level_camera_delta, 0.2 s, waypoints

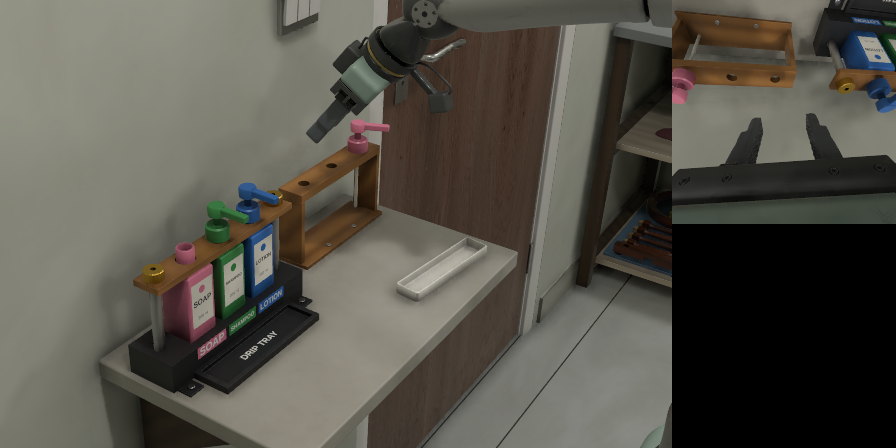R -2 524 1175, -56 79 24, -39 0 -92, 49. Camera 742, 1 50 87, 100 -2 0

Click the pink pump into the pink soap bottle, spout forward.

R526500545500498500503
